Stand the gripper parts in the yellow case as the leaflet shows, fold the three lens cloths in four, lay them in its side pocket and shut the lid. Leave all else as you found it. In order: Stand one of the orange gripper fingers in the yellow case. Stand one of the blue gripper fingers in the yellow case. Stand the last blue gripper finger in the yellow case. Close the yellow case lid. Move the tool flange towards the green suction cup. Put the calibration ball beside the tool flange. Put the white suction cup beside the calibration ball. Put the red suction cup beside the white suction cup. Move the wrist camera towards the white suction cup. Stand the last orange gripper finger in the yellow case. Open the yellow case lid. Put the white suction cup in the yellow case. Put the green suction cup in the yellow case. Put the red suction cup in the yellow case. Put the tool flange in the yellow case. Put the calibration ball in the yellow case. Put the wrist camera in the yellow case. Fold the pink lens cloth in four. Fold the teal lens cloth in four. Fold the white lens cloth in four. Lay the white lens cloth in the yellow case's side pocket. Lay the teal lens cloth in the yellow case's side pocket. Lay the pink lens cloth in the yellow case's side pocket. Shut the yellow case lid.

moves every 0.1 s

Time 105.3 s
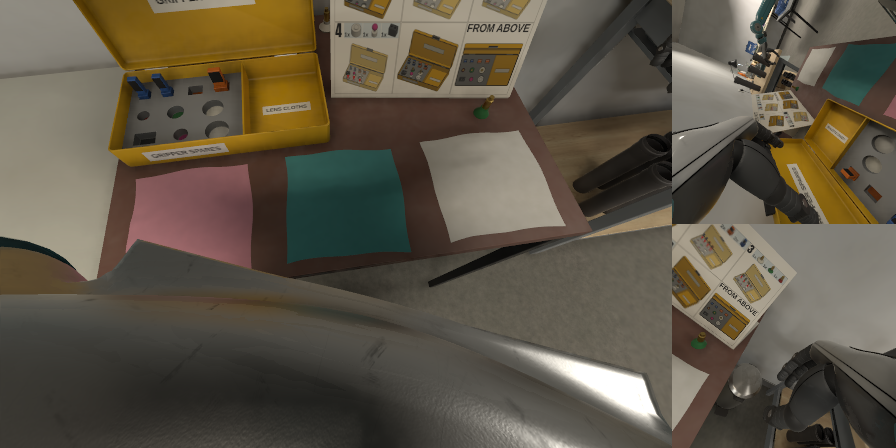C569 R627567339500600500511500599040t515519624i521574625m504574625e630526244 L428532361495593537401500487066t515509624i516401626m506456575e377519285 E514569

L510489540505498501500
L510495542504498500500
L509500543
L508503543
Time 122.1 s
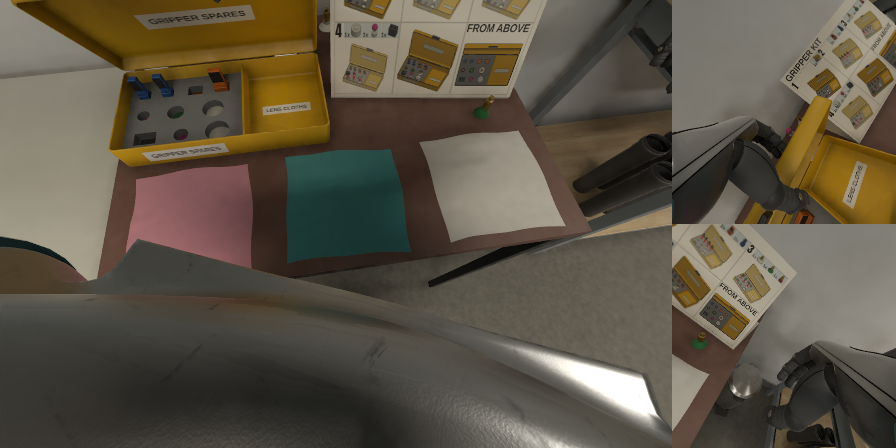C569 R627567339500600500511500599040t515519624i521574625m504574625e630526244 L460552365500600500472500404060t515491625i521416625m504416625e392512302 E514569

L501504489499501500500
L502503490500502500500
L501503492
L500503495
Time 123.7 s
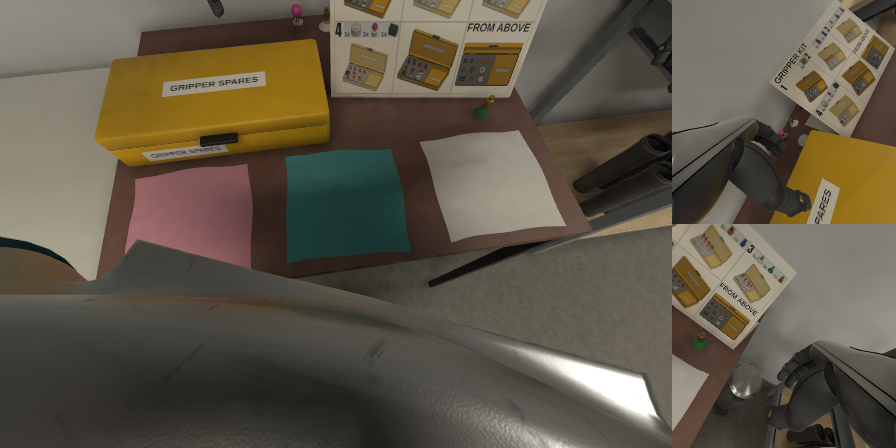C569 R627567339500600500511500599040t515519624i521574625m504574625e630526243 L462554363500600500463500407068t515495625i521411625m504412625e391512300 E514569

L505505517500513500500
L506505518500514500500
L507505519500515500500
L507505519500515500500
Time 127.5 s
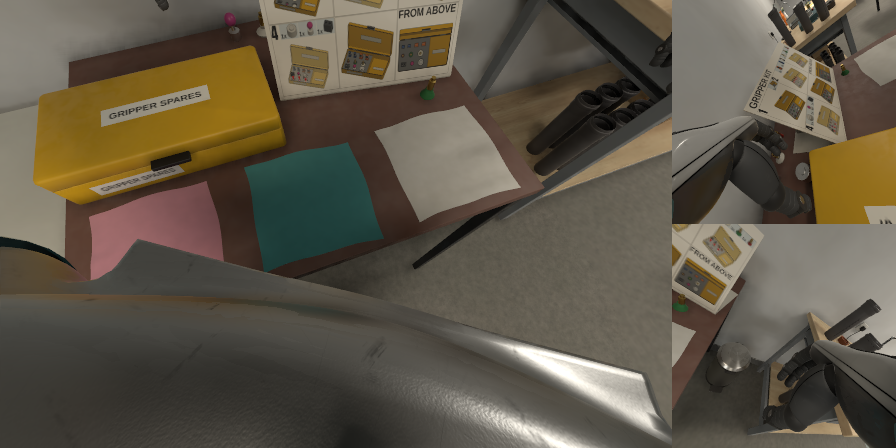C569 R627567339500600500511500599040t515519624i521574625m504574625e630526245 L437560374500600500433500426069t515495625i521411625m504411625e385521296 E514569

L476500491499495500500 B500501478
L475500490500495500500 B500501478
L475500489500495500500 B499501477
L475500489500495500500 B499501477
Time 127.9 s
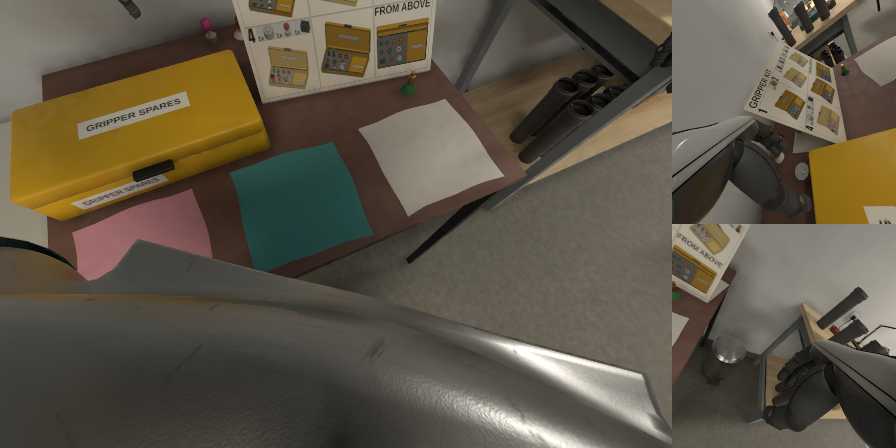C569 R627567339500600500511500599040t515519624i521574625m504574625e630526245 L426560370500600500439500421069t515495625i521411625m504411625e379523289 E514569

L475500488500496500500 B500502476
L475500488500495500500 B500502476
L475501487500495500500 B500501476
L475500486500495500500 B500501476
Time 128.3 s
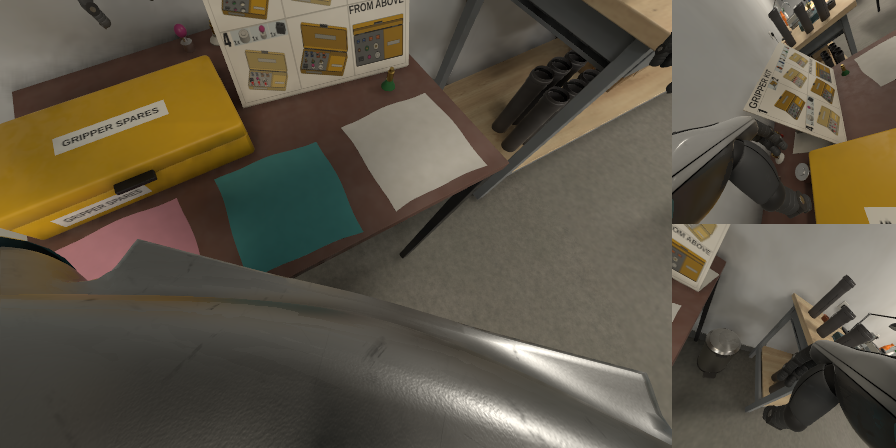C569 R627567339500600500511500599040t515519624i521574625m504574625e630526245 L415560364500600500445500417069t515495625i521411625m504411625e374526280 E514569

L476500486499495500500 B500501475
L475500486499495500500 B500502475
L475500485500495500500 B499502476
L476500484500495500500 B499501476
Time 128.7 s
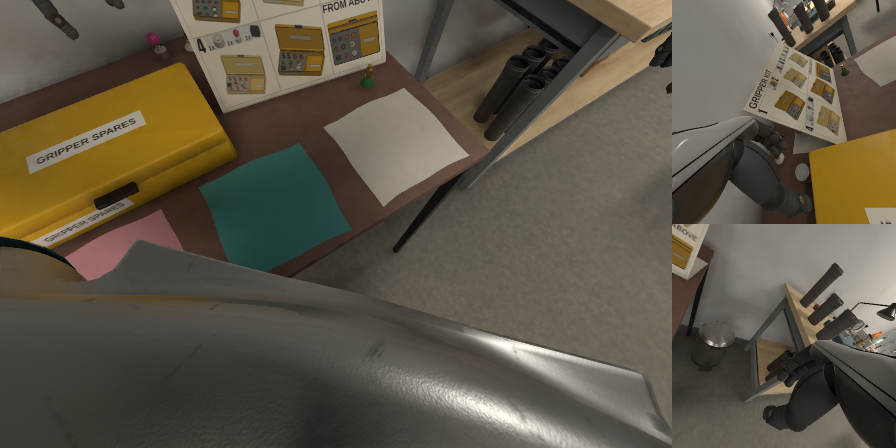C569 R627567339500600500511500599040t515519624i521574625m504574625e630526245 L405560358500600500451500413069t515495625i521411625m504411625e370528272 E514569

L477500483500495500500 B500501476
L478500484500495501500 B500501476
L477501485499495501500e495509481 B500501476
L478500483499496500500e496510482 B500502477
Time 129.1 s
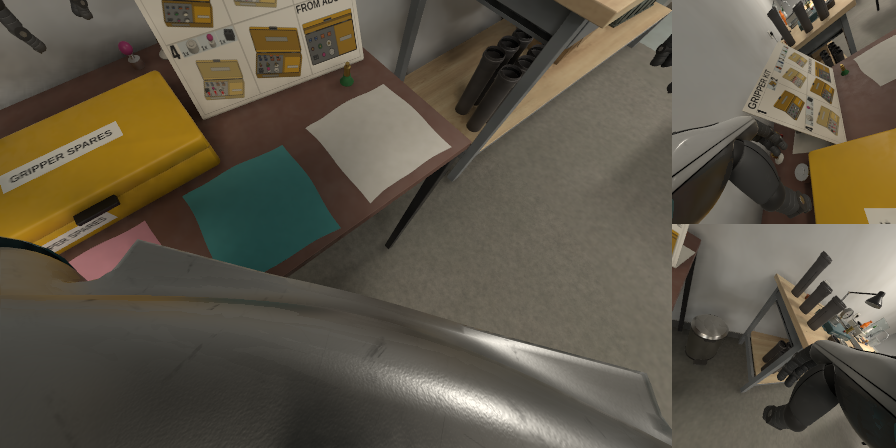C569 R627567339500600500511500599040t515519624i521574625m504574625e630526245 L395560351500600500458500409069t515495625i521411625m504411625e368531263 E514569

L479499483500496500500e497509481 B500502477
L479500484500495500500e498508482 B500501478
L480500484500495500500e499510483 B500501478
L482500484500496500500 B499501478
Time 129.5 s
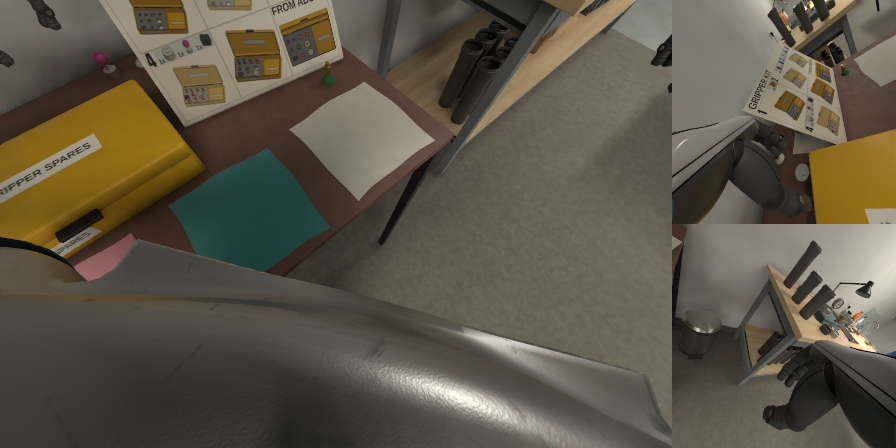C569 R627567339500600500511500599040t515519624i521574625m504574625e630526245 L386560344500600500464500407069t515495625i521411625m504411625e366536255 E514569

L482501484500496500500 B499501479
L482501483499496500500 B500501480
L483500484499496500500 B500501481
L485500485500496500500 B500501481
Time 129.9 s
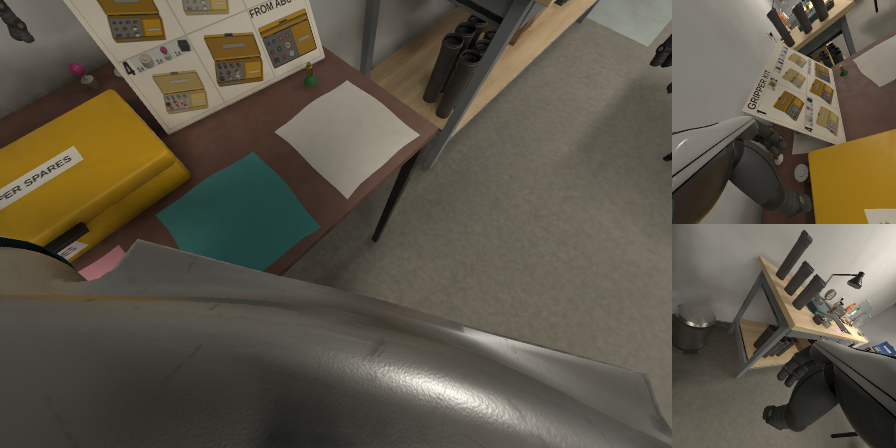C569 R627567339500600500511500599040t515519624i521574625m504574625e630526244 L379560337500600500470500405069t515495625i521411625m504411625e366539249 E514569

L485500485500496500500 B500501482
L486500486500497500500 B500501483
L487500487500497500500 B500501484
L488500487500497500500 B500501485
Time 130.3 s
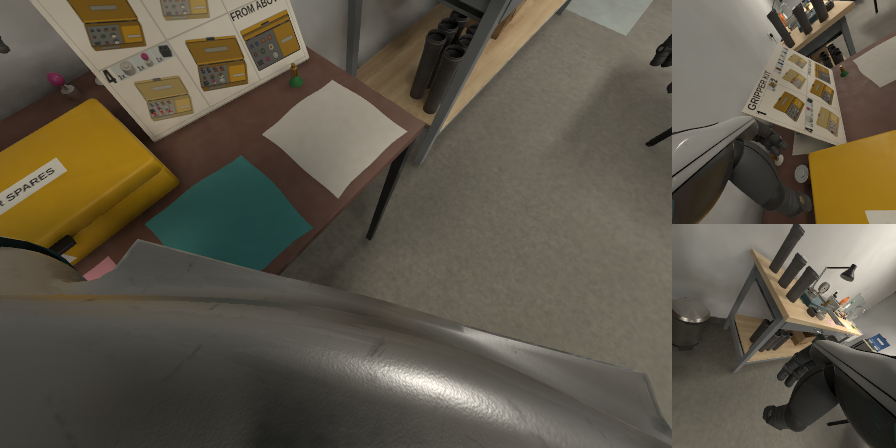C569 R627567339500600500511500599040t515519624i521574625m504574625e630526244 L373560331500600500475500403069t515495625i521411625m504411625e367541243 E514569

L489500487499497500500 B500501486
L490500488500497500500 B500501487
L491500490500497500500e502507492 B500501488
L491500490 B499501489
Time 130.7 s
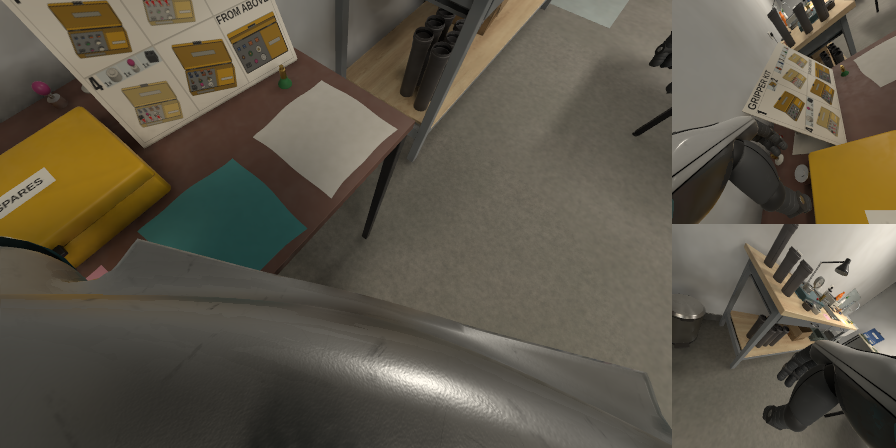C569 R627568340500600500511500599040t515519624i521574625m504574625e630527244 L369560326500600500479500402069t515495625i521411625m504411625e367544239 E514569

L493500491500498500500 B499500490
L493500492 B500500491
L495500494500499500500 B500500492
L495500495499499500500 B500501493
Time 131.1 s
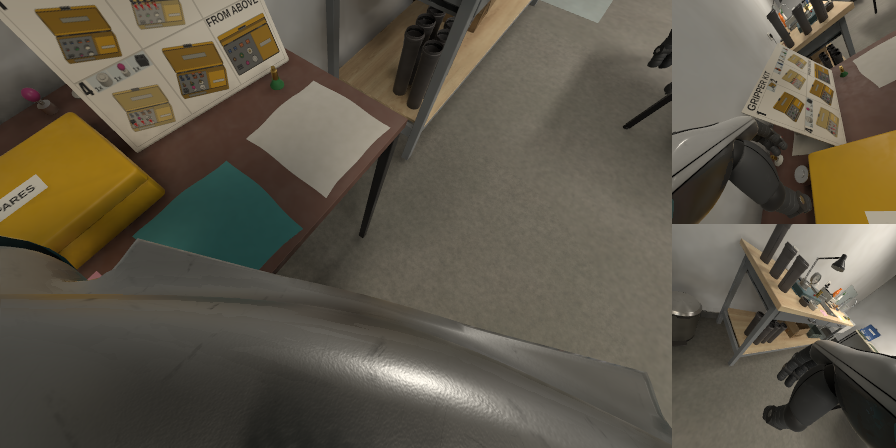C569 R627568340500600500511500599040t515519624i521574625m504574625e630527244 L366561323500600500481500402069t515495625i521411625m504411625e368545237 E514569

L496500494 B500501494
L497500496500499500500 B500500496
L498500498 B500500497
L499500498
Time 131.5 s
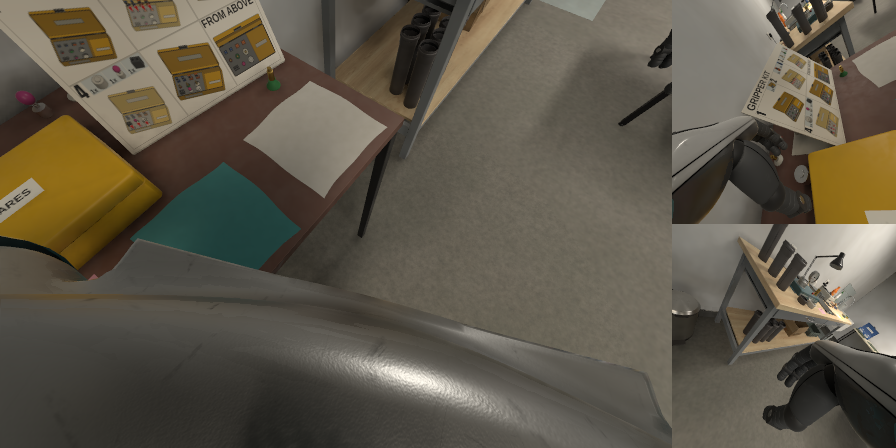C569 R627568340500600500511500599040t515519624i521574625m504574625e630527244 L365561321500600500482500402069t515495625i521411625m504411625e368545236 E514569

L499500499
hold
hold
hold
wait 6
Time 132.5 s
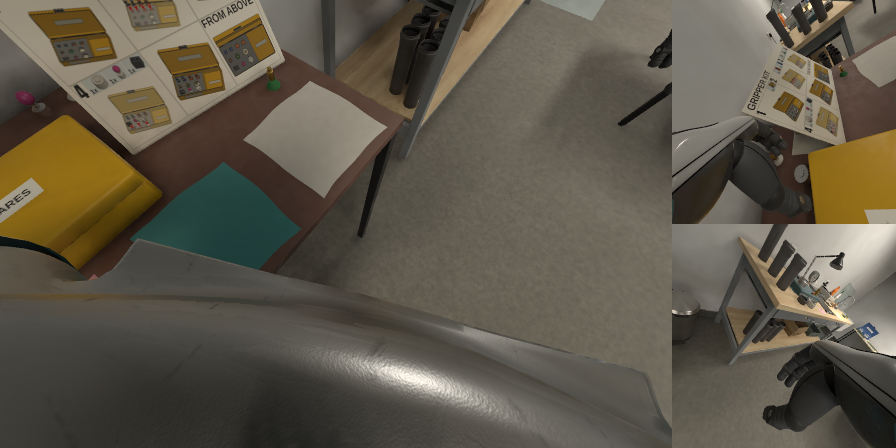C569 R627568340500600500511500599040t515519624i521574625m504574625e630527244 L365561321500600500482500402069t515495625i521411625m504411625e368545236 E514569

L495505504500504500500
L490510509500508500500
L486514513500511500500
L484516516500513500500
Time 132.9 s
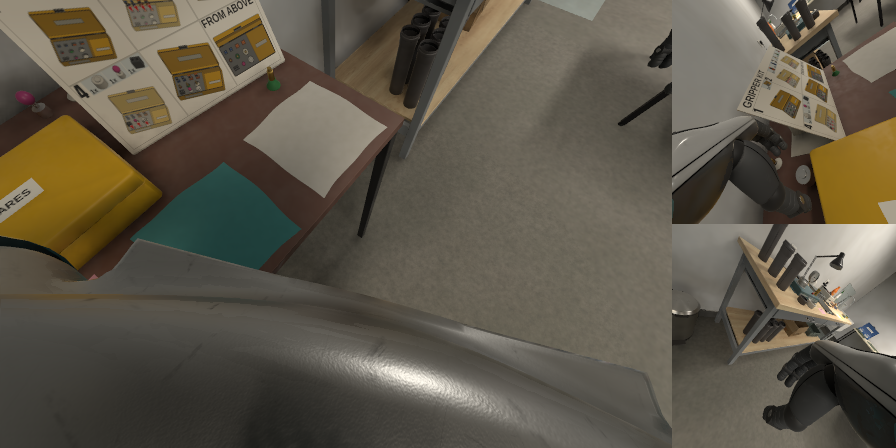C569 R627568340500600500511500599040t515519624i521574625m504574625e630527244 L361565325500600499469499405069t515495625i521411625m504411625e368544239 E514569

L482518517501514500500
L482519517501514501500
L485521518500513501500
L489524519500512501500
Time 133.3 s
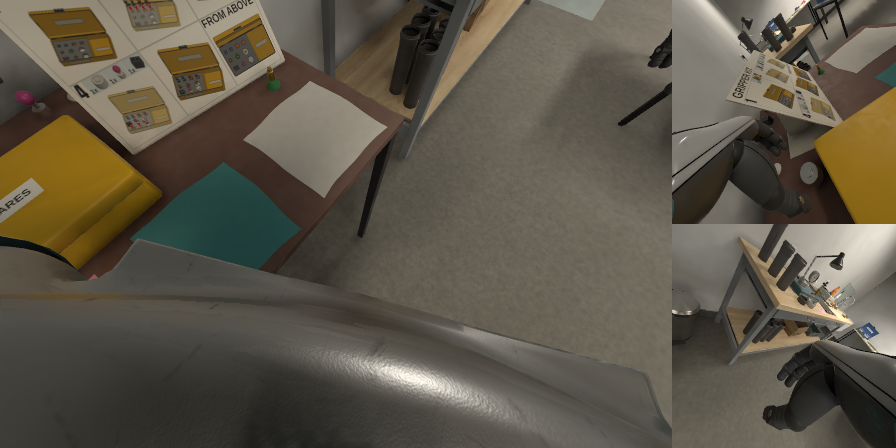C569 R627568340500600500511500599040t515519624i521574625m504574625e630527244 L354574333500600499451500413069t515495625i521411625m504411625e367541249 E514569

L495526519500510500500
L501527518500508500500
L505525517501506501500
L506522515501504501500
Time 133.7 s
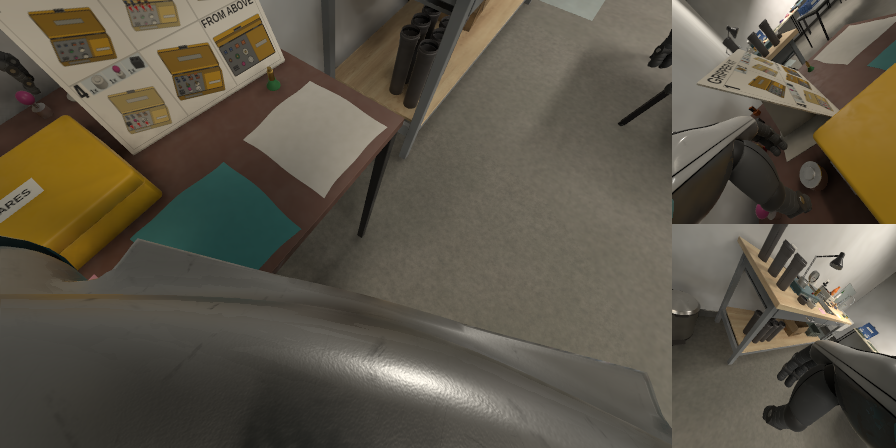C569 R627568340500600500511500599040t515519624i521574625m504574625e630527244 L354585341500600500441500419069t515496625i521411625m504411625e367538258 E514569

L505518511500503500500
L503513507500502500500
L501507504
hold
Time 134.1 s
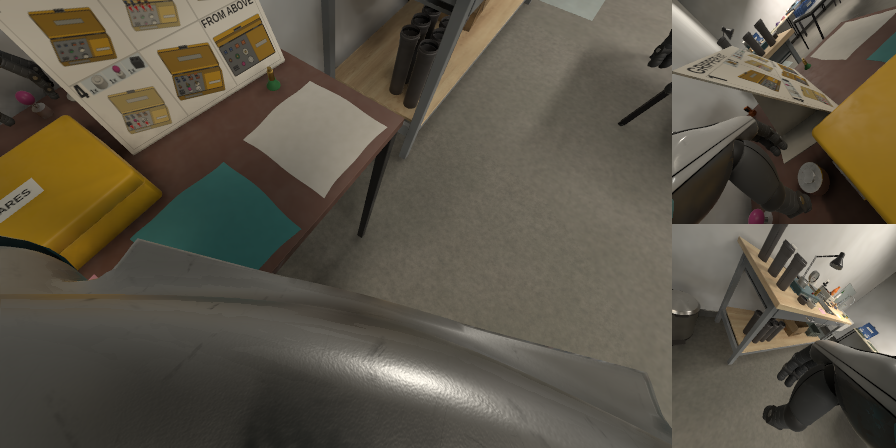C569 R627568340500600500511500599040t515519624i521574625m504574625e630527244 L356590343500600500439500421069t515496625i521411625m504411625e368536262 E514569

hold
hold
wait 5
L501505500
L502511500t500495500i500503500m500502500
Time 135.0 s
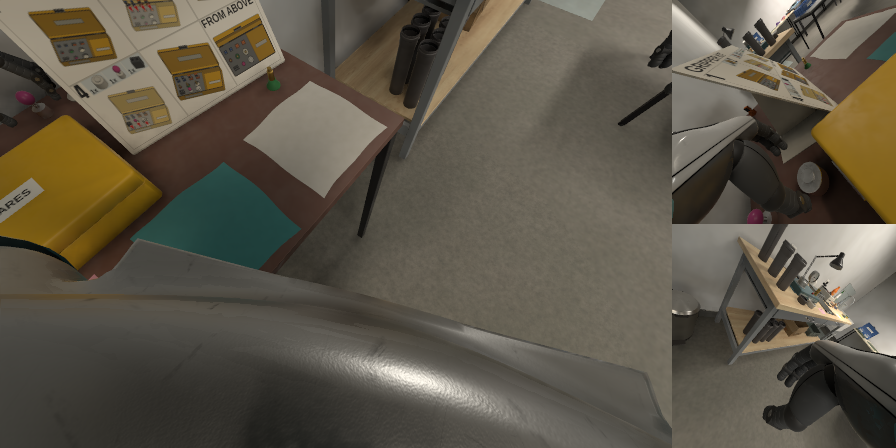C569 R627568340500600500511500599040t515519624i521574625m504574625e630527244 L356591343500600500439500421069t515495625i521411625m504411625e368536262 E514569

L502516501t500498500i500502500
L502520501t500496500i500502500
L502521501t500491500i500506500m500504500
L501521500t500498500i500502500m500501500
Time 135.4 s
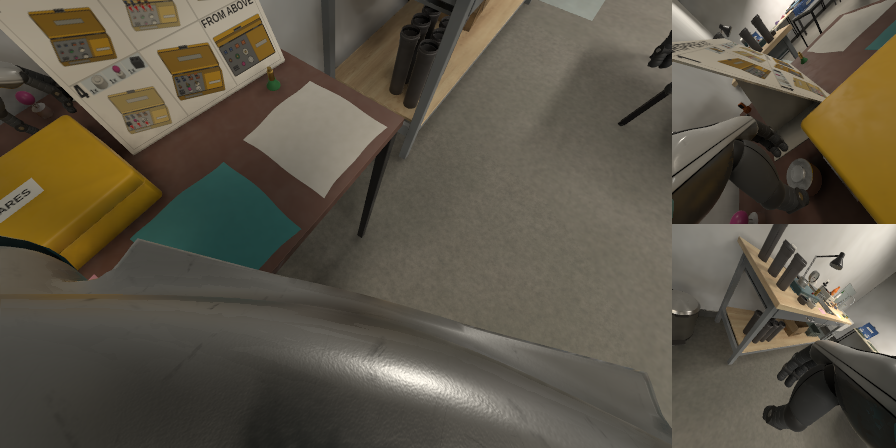C569 R627568340500600500511500599040t515519624i521574625m504574625e630527244 L357599344500600500439500421058t515488625i521416625m504415625e368536264 E514569

L501519500t500503500i500499500
L500518500
L500514500
L500510500
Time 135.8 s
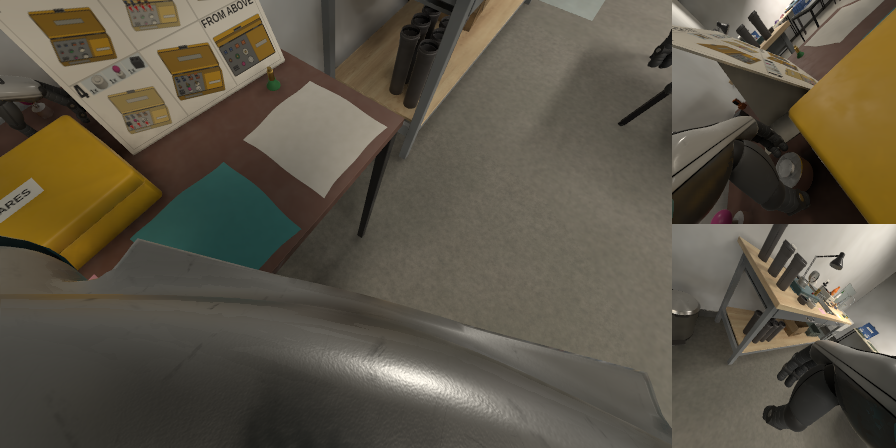C569 R627568340500600500511500599040t515519624i521574625m504574625e630527244 L357606344500600500439500421063t515492625i521414625m504414625e369536266 E514569

L500505500
hold
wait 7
Lt500496500i500505500m500505500
hold
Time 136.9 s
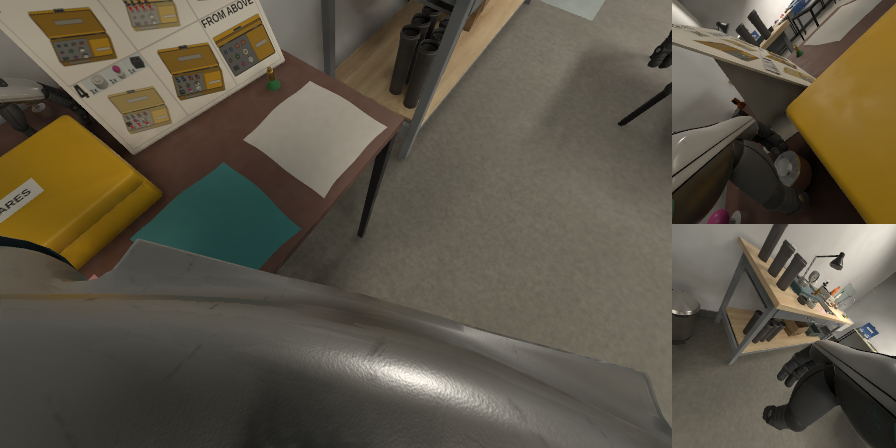C569 R627568340500600500511500599040t515519624i521574625m504574625e630527244 L357607344500600500439500421062t515492625i521415625m504415625e369535267 E514569

Lt500496500i500505500m500505500
Lt500496500i500505500m500505500
Lt500496500i500505500m500505500
Lt500496500i500505500m500505500
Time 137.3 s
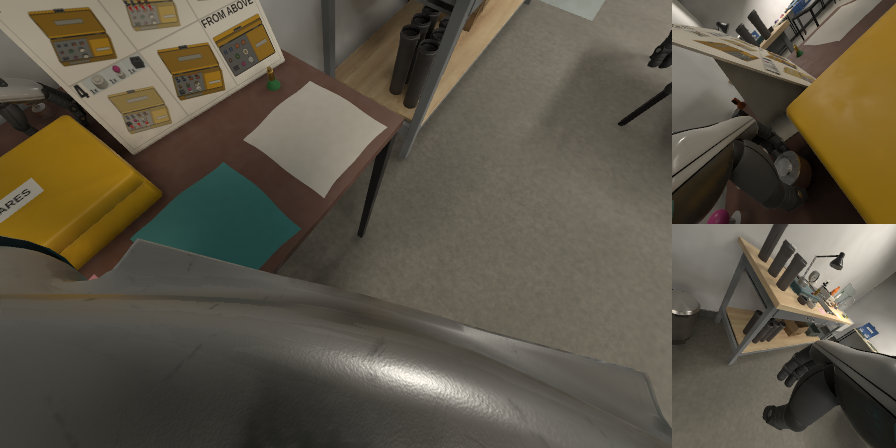C569 R627568340500600500511500599040t515519624i521574625m504574625e630527244 L357607344500600500439500421050t515487625i521422625m505422625e369535267 E514569

Lt500496500i500505500m500505500
Lt500496500i500505500m500505500
Lt500501500i501500500m500502500
Lt500492499i500505499m500502499
Lt501482497i500510498m500504499
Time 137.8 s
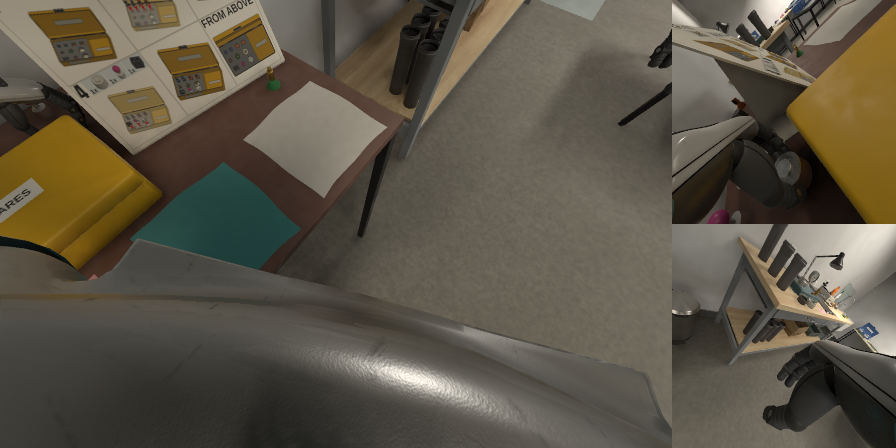C569 R627568340500600500511500599040t515519624i521574625m504574625e630527244 L357607344500600500439500421044t515485625i521426625m505426625e369535267 E514569

Lt502475495i499515497m500507498
hold
Lt502475494i499517496m500510497
hold
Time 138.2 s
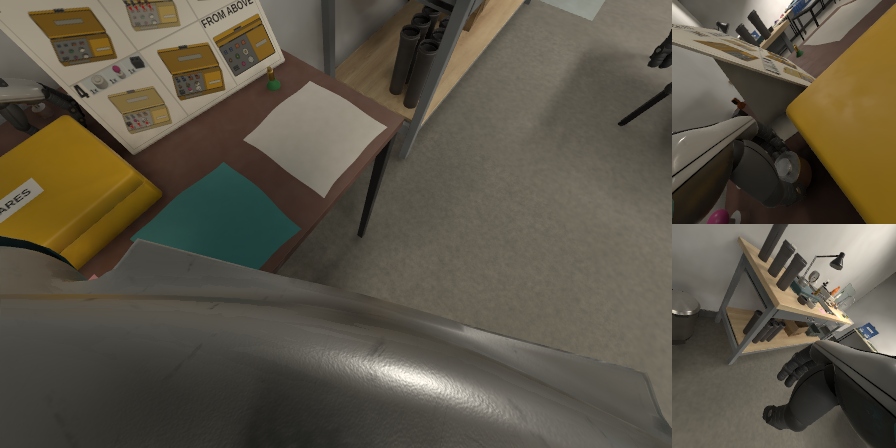C569 R627568340500600500511500599040t515519624i521574625m504574625e630527244 L357607344500600500439500421041t515482624i521426625m504427625e369535267 E514569

hold
L500490500
L499479499
L499469498
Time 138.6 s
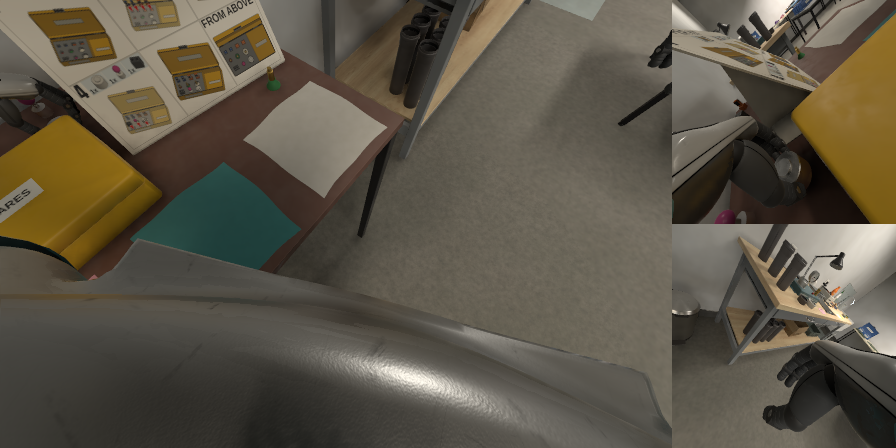C569 R627568340500600500511500599040t515519624i521574625m504574625e630527244 L357603344500600500439500421041t516482624i521426625m504427625e368536265 E514569

L498463498
L498460498
L499461497
L504463492500498500500
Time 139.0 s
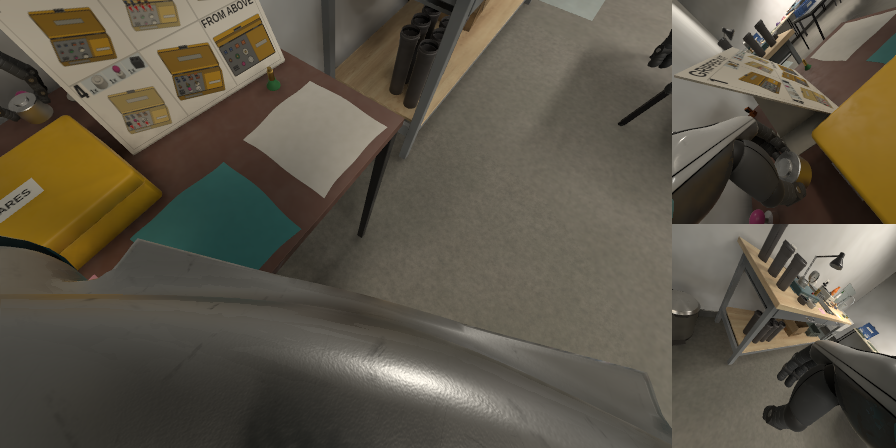C569 R627568340500600500511500599040t515519624i521574625m504574625e630527244 L356587343500600500439500421041t516482624i521426625m504427625e368536261 E514569

L510468486500494499500
L517478479500491500500
L523487474500488500500
L526492472500487500500
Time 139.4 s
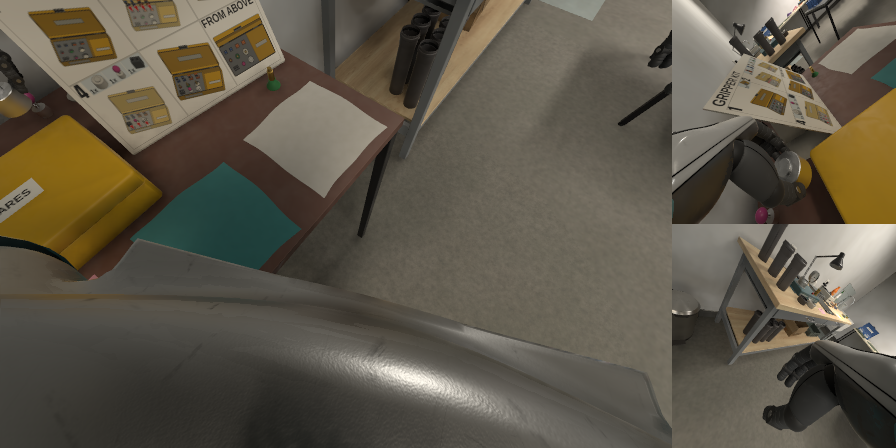C569 R628568340500600500511500599040t515519624i521574625m504574625e630527244 L362577334499600500450500413041t516482624i521426625m504427625e367540247 E514569

L527494472500487499500
L530496474500487499500
L533497479499487499500
L536499489499488499500e502501483
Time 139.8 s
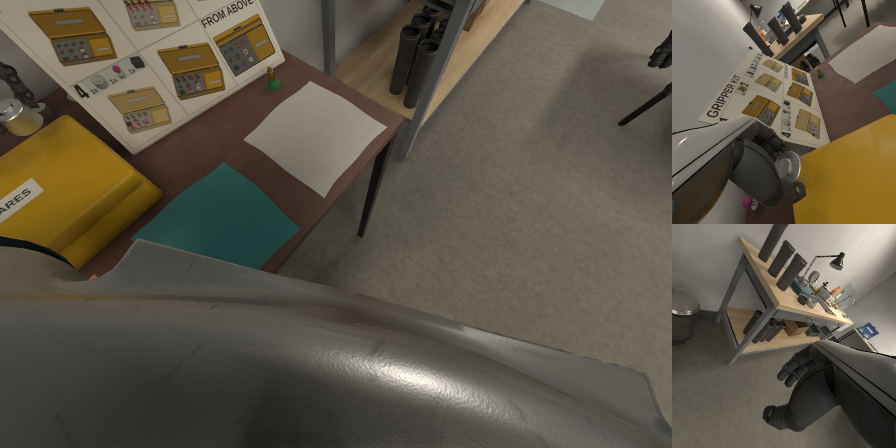C569 R628568340500600500511500599040t515519624i521574625m504574625e630527244 L375575324499600500468500405041t516482624i521426625m504427625e369542232 E514569

L538501499500489499500t501476494e500500495
L538503506500490499500e498498505
L538503509500491499500e496495512
L539504509500491499500e496495518
